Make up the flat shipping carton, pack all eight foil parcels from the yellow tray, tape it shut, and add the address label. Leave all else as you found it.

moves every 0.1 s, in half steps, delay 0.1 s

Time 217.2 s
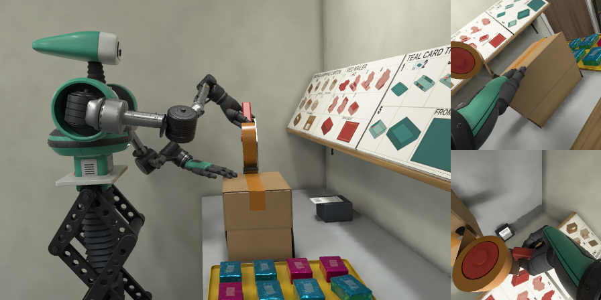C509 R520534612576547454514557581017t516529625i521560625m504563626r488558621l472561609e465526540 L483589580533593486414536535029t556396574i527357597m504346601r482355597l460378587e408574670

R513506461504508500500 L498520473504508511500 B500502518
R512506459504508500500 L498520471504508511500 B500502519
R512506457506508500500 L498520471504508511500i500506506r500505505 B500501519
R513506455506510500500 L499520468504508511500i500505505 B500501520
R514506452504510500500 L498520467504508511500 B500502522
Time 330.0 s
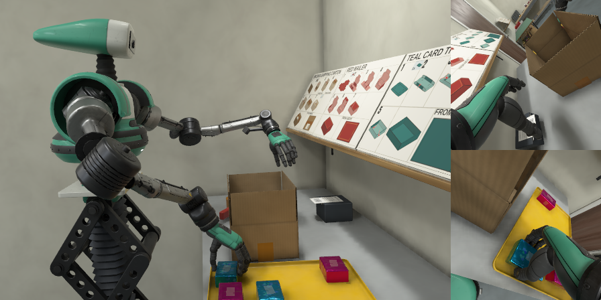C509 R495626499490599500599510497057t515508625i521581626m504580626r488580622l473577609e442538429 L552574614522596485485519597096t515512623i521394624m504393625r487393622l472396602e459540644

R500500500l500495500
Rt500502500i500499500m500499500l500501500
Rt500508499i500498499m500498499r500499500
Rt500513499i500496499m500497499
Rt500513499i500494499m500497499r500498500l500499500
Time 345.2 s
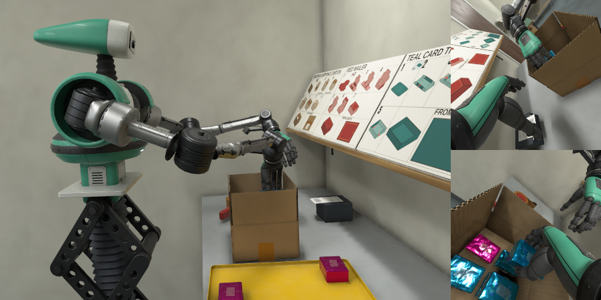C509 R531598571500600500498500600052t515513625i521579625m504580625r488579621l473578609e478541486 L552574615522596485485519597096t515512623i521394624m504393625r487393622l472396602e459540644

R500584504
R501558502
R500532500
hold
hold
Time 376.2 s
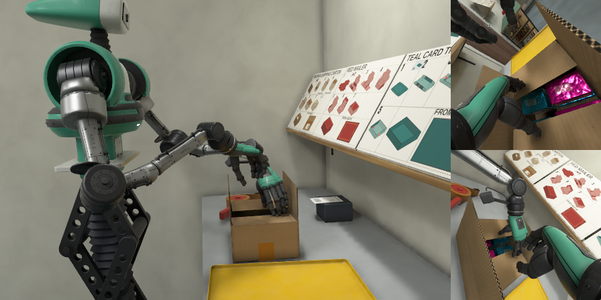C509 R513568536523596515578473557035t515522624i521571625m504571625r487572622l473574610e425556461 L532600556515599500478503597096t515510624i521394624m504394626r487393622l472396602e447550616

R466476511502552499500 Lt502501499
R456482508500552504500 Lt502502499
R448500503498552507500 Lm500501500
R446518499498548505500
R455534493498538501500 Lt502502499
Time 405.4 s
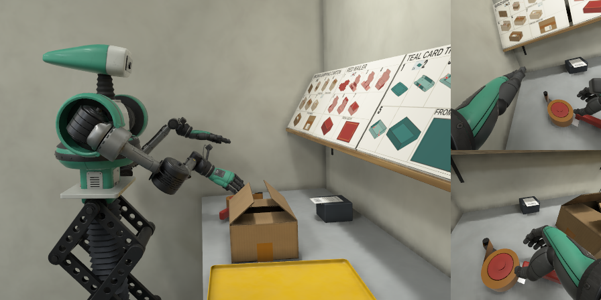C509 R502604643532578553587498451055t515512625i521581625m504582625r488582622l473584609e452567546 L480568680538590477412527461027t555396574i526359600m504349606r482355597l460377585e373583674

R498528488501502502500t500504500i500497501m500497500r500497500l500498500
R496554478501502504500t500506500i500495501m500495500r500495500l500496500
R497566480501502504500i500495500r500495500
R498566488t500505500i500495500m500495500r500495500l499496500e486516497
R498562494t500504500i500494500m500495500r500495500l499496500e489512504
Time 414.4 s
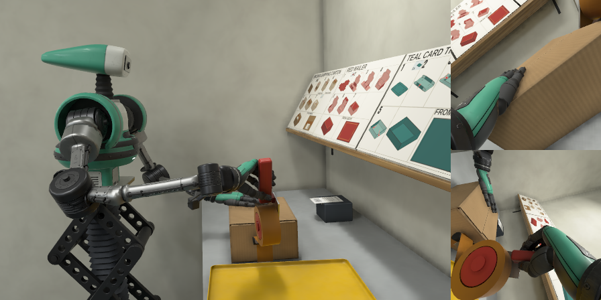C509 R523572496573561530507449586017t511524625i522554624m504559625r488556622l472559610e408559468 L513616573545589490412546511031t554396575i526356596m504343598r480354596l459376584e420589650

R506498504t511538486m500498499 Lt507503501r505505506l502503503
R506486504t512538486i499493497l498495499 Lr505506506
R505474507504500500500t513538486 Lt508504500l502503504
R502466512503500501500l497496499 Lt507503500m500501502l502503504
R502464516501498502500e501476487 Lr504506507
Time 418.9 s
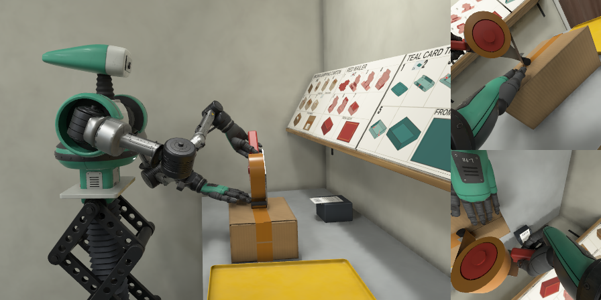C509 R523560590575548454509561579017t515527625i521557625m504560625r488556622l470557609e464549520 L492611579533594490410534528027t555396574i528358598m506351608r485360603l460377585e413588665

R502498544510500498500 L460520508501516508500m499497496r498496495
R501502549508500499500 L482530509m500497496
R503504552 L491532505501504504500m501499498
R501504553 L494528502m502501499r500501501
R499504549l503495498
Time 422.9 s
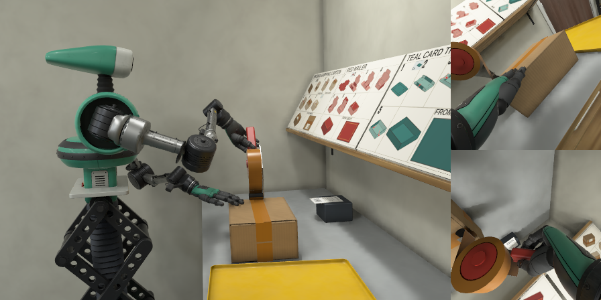C509 R523559614575549456509558581017t515527625i522557625m505561625r487556621l472557609e478549540 L487614580534593487413536534030t555396574i527357597m505346601r483355598l460377586e400589663

R514504446504512500500 L492524462504510511500 B500503524
R514504446504510500500 L492524462505512513500r501506506 B500503524
R514506446504510500500 L492524462505512513500m501511510 B500503525
R513506444502512499500 L492524462504512511500m501511511 B500503525
R513504444503512501500 L494524462504510511500 B500503525
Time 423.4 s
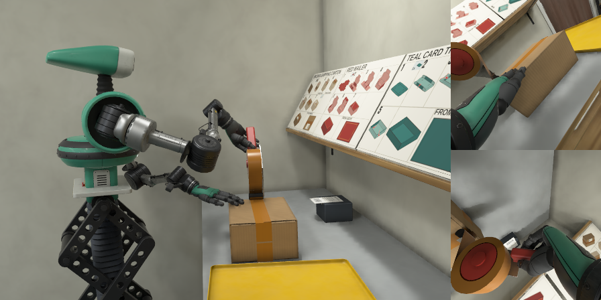C509 R523559614575549455510558581017t515527625i522557625m505561625r487556621l472557609e481550540 L487614580534593487413536534030t555396574i527357597m504346601r482355598l460377586e396589660

R514504446504512500500 L494524462504510511500 B499503525
R514504446504510500500 L493524464505510513500 B499503524
R511504445504510500500 L493524464505510513500i500508508e527494486 B500503524
R512504446504510500500 L492524462504510511500 B500503524
R515506448503510501500 L493524464504512511500 B500502524
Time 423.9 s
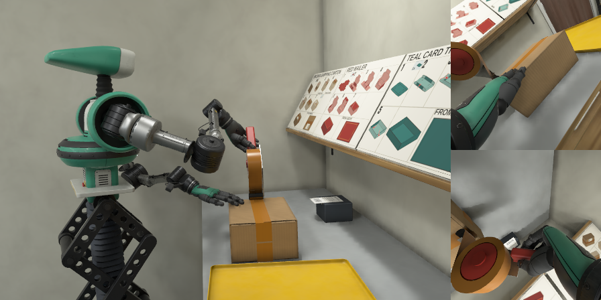C509 R523559614575549456510558581017t515527625i522557625m505561625r487556621l472557609e485550540 L487614580534593487413536534030t555396574i526357597m504346601r482355598l460377586e394588658

R513504448503512501500 L494524466504510511500 B500502524
R513504448504512499500 L493524464504510511500m502511512 B500503523
R513504450504510499500 L494524466505510513500i501507508 B500503522
R512504453504508500500 L494524468505510513500 B500503521
R512504453504508500500 L495524470504510511500m502512512 B500503521
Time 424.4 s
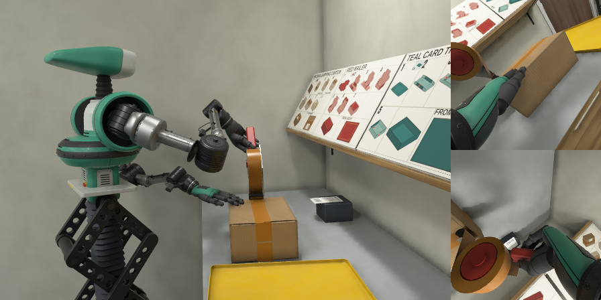C509 R523559614575549456510558581017t515527625i522557625m505561625r487556621l472557609e487550540 L487614580534593486413536534030t555396574i527357597m504346602r482356598l460377586e391587656

R513504455504510500500 L495526470504508511500i501508508m502513512r502505505 B500502521
R512504457504510500500 L495524470505508513500i500509509 B499502520
R510504458504508500500 L496524472505508513500i500509508m502512511 B499502519
R511504460503508501500 L495526474505508513500i501508507m502511510 B500502518
R511504462504508500500 L495526476507508512500i501506506 B500502517
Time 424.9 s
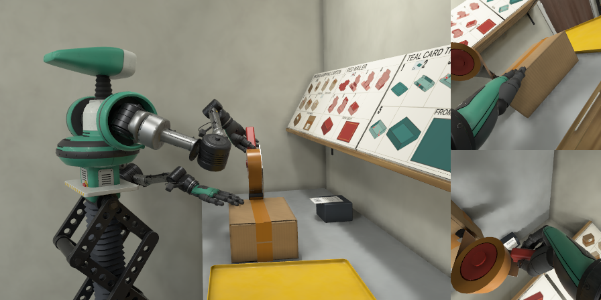C509 R523559614575549455510558581017t515527625i522557626m505561625r487556621l472557609e489549540 L487614580534593486413536534029t555396574i527358598m504347602r483356598l460377586e389587653

R511504466504508500500 L493526477507508512500 B500502515
R509504467 L494526479505506513500m501511511 B500502514
R510504469504506500500 L495524481504506511500 B500502514
R508504471504506500500 L495524481504506511500i501507507 B500502513
R507504474504506499500 L496524482505506513500r501505506 B500501512
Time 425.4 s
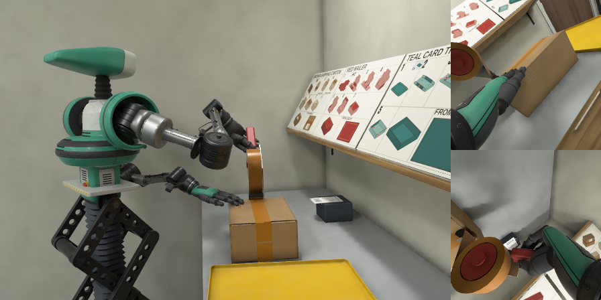C509 R523559614575549456510558581017t515527625i522557625m505561625r487556621l472557609e490548539 L487614580534593487413536534030t555396574i527356597m504346601r483356598l460377586e387586652

R506504476 L495524487 B500501511
R507502478504504500500 L496524489504504511500r501504505 B500501509
R508502482 L496524491504504511500 B500501508
R507504485504504500500 L497524493i500507506 B500501507
R506504487 L496524495505502513500m501512512r501504504 B500501505
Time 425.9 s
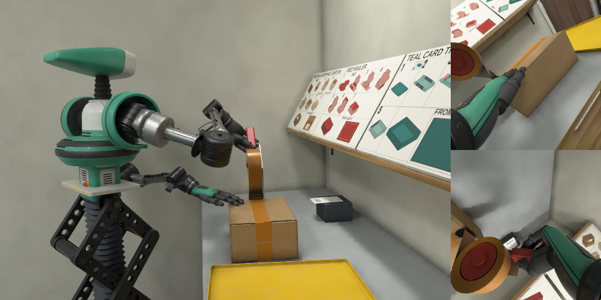C509 R523559614575549456510558581017t515527625i522557625m505561625r487556621l472558609e491546539 L487614580534593487413536534029t555396574i527357597m505346601r483355598l460377586e386586650

R505502490 L497524497505502513500 B500501504
R504504492504502500500i498490497r501497499 L496524500i500508508 B500500503
R503504497 L496524501504502511500i500507508
hold
hold
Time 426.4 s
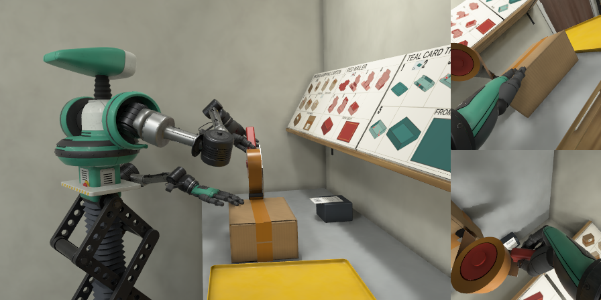C509 R523559614575549456510558581017t515527625i521557626m505561625r488556621l472557609e492545538 L487614580534593487413536534029t555396574i527357597m504347602r482356598l460377586e386585650

R498500505501496502500 L501512502500500500500i500506506e502498506
R495500510501494502500 L501522504e502498510
R497500514 L500524506
R499500513 Lr500501501
R500502511 Lm501510509
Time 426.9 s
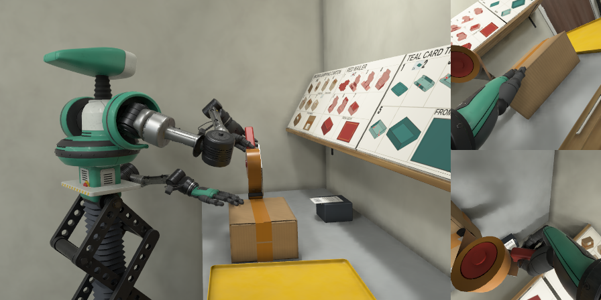C509 R522559617576549457507559580017t516528625i521558626m505561625r488556621l472557609e492546541 L488614580538591485415541534028t555396574i527358598m505348604r483357599l460377586e385586651

R503504507 Li500504505m501509509
R504504505496500500500 Lr500501501
R503508503487500500500 Li500504504m501509509
R503504503480500499500t499528488i499476491m500492497r500497498l499502501 Li500504504r499501501
R501502504478500498500t489524489i500472489m500497498r500499500
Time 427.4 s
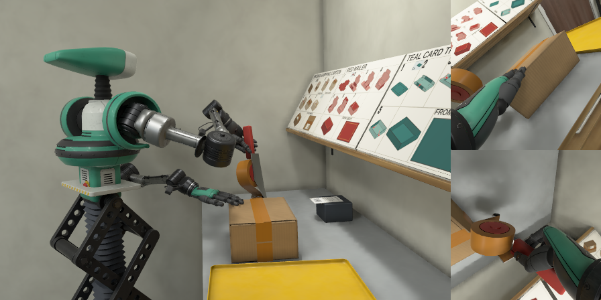C509 R522560618576545453507566575010t532538622i519567628m505558624r488553620l474555608e493547546 L488614580538591485415541534029t555396574i527357597m505347603r483356598l460377586e385586652

R500504506476500498500 L497518503r499501501
R500506511475498501500t487524489i502473490m500499499l500499500 Lm500509509
R498510522475496501500t485524489r500499500l500499500e510480543 Lr499501501
R494514534475496501500t483524489i503476492e516462548
R493520543472496500500e514454561
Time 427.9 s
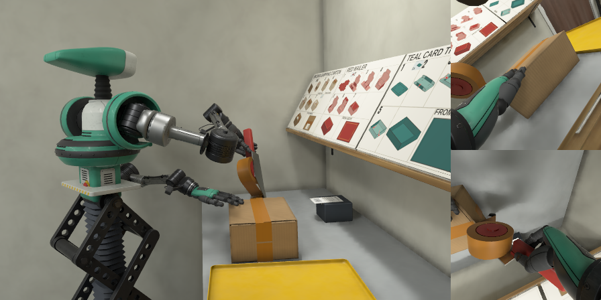C509 R522562623577533446506581558013t526536623i521566627m504560624r488553621l472556609e495543557 L488615580538591485415540534029t555396574i527357597m504347602r482355598l460377586e385586652

R495530549470496500500t485525488m500495498r500497498l500499500e509458569 Li500504504m501509509
R495536549470496499500t485525488i501474491e501466577
R495540549468496499500t484525488i501473490e493478579
R494544547468498499500t483525488i500476492l500501500e485492580 Li500504504
R492550548470498499500e477504581 Lm501510509r500501501
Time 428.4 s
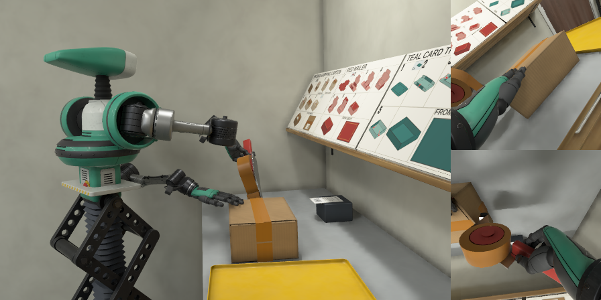C509 R520572636579515440507594532014t522533624i522564627m504560624r487554621l472555609e495536578 L488615580538591486415540534030t555396574i527357597m504346602r482355597l460377586e385586652

R493556543470496499500e473502576
R492560537468496499500t485527487i499476491l501500500e467506572 Li500504505
R493562528468496499500e462520565 Lr499501502
R493566522468496501500e458532558 Lm501511510
R497568514470498500500e454536554 Lm501511511
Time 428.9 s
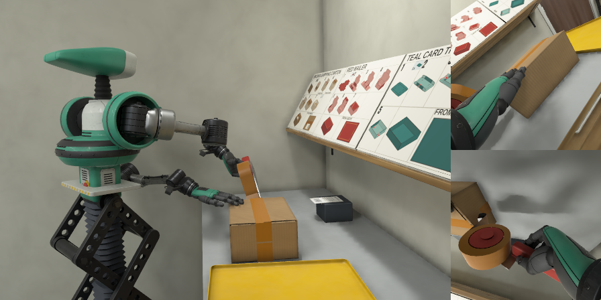C509 R519588646580496440508600504015t521533624i521564627m504560624r487554621l473556609e486540597 L488615580538592486415540534030t555396574i527356597m504347601r482355597l460377586e385586651

R499568509470498500500
R501560502475498501500 Lr500502503
R499546498483498500500
R500524496490498502500 Lm500511511r500502501
hold
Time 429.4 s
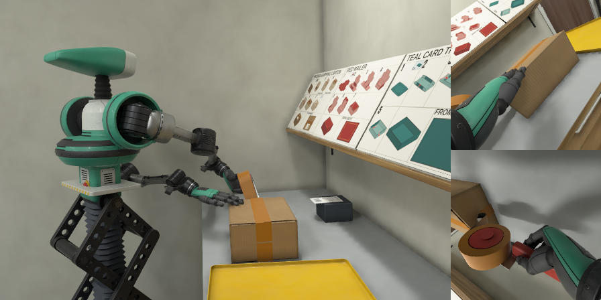C509 R518601647581485443508599486015t521533624i521564627m504560624r487554621l473556609e476548605 L488615580538591485415540534029t555396574i527357597m505347602r482355598l460377586e385585651

Rm501496499r501494497
Lm501510510r500500499
R500496500499500503500 Lr500500499
R501480504499498513500 Lm501509509r500500499
R503458507500494523500 Lr500500498
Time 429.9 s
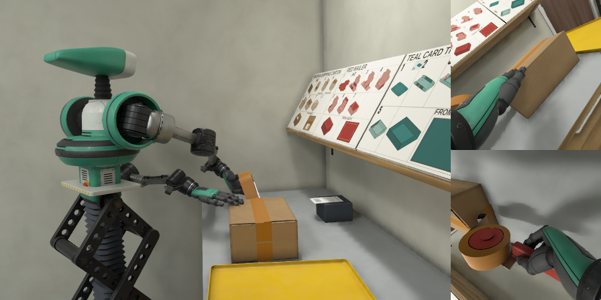C509 R518600647582489444504599486015t521533624i521564627m504561625r487554620l473556609e477547605 L488614580538591485415541534029t555396574i527357597m505347602r482356599l460377586e385585651

R504434505507492525500 Lr500500498
R505418496514494520500 Li499503503m500509509r500500498
R507408489518498513500e549440454 Lr500500497
R506408483521502505500e543422456
R507414472524504502500e540414447 Lr500501499
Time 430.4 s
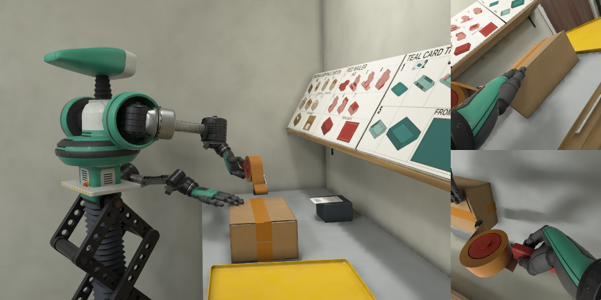C509 R520579646585510448489599501016t515532624i521563627m504562625r487552620l473556609e490532593 L488615580538591485415540534030t555396574i526356596m504346602r482355596l460377586e385586652

R506420459526506501500t491528487i499479492m500492498r501497499e534410438 Li500504504r500500497
R508428446529506502500e532424415 Lr500501502
R508432437531506503500e529452400
R511438432531504503500e521470396
R511440432530504501500 Li500504505r500500502
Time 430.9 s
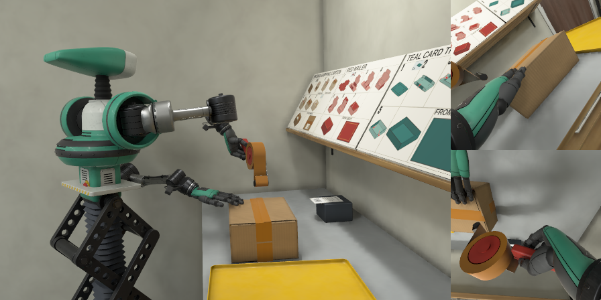C509 R521562634583525450487595527016t514531624i520563626m504562625r488553620l473556609e497517575 L488615580538592485415540534030t555396574i527356596m504346601r482355596l460377586e385585652

R508450424530504501500 Lr500501502
R508462418530504501500 Lr500501502
R508472414530504501500 Lr500501501
R509476416529504502500 Lm501510511
R507480427524502502500 Li500505505
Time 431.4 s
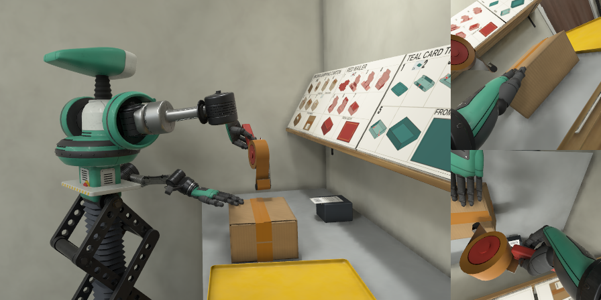C509 R523552610581542460487580558016t514531624i520563626m504562625r488553620l473556609e494516535 L488615580538592485415540534030t555396574i527356596m504346601r482355597l460377586e385586652

R505484445518502502500
R501492470509502501500 Lm501511511
R503496490 Lm501512511
hold
Lm501510510r501501501
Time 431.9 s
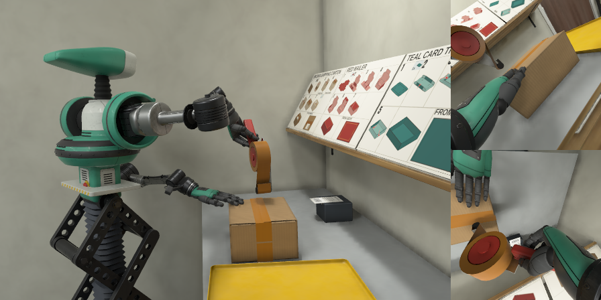C509 R524550603581547464486574566016t514531624i520562626m504562625r488553620l473556609e489517524 L488615580538591485415541534029t555396574i527357597m504347602r482355597l460377586e385586652

hold
Lm501510510
R496504495502510499500 Lr500501502
R489514489513530500500 Li500504505
R489520487515532501500
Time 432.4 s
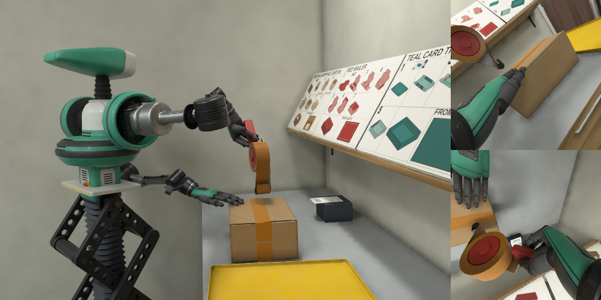C509 R523551601577548458494571570016t513531624i520562626m504562625r488553620l473556609e489518524 L488615580538591485415540534030t555396574i527357597m505347602r483355597l460377586e385586652

R493524494509518501500 Lr500502502
R499522503506504500500t492528488i500479492m501492497r501496498 Lr500503503
R500520511509500501500 Li500504504
R499512515513500501500 Lm500510509r500501500
R499508515515500501500i499482494 Lr500501501
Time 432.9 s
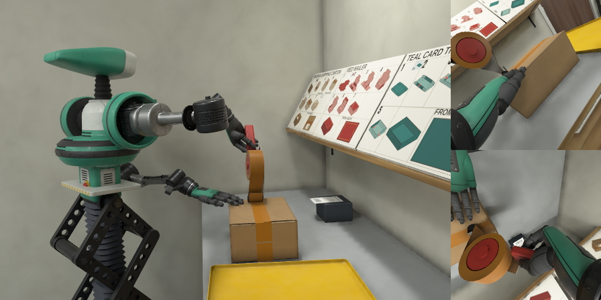C509 R522557602573553456499564577016t511529624i522560626m505562625r488553620l473556609e489519523 L488615580538591485415541534029t555396574i527357597m505347602r483355598l460377586e385586652

R499506509513500500500 Lr500501501
Rt500531488i499487495l497499500 Lm500511510
Lm500511511
Rt503532488i499489495m499494498 Lm501512511
hold
Rt505532489i499489496l500501500
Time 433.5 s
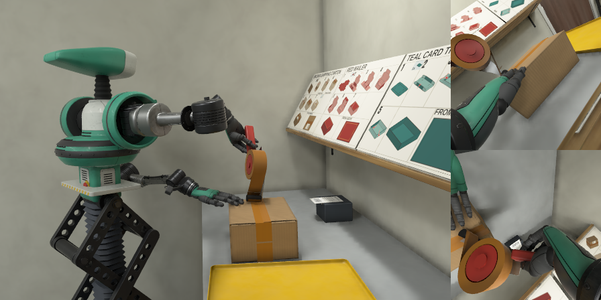C509 R521558604573556460499559581016t507528624i522557625m505561624r488553620l470556609e488520521 L488615580538592485415540534030t555396574i527356597m504347601r482355597l460377586e385585652

R502500499503500501500 Lm500512512
Rt506532488l501500500
hold
R501506508500506494500t507533488l501498499 Lm501511511
R500516523497516482500
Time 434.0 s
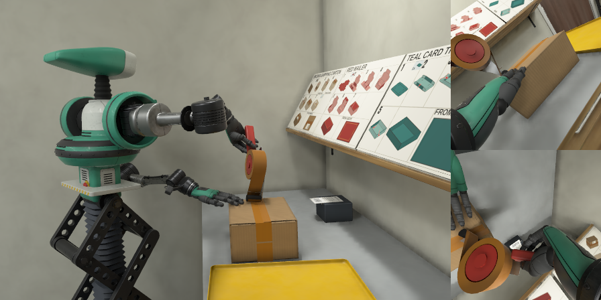C509 R521558604573555460500559581016t508527624i522557625m504561624r488553620l471556609e489520522 L488615580538592485415540534029t555396574i527357597m504347602r482355597l460377586e385585652

R500516534499516481500t508533488m500494499 Lr500501502
R500510534505508490500 Lm501511511
R499504530t510533488i498490496l501497500
R500502528 Lr500501501
R500502523t512534487 Lr500501501
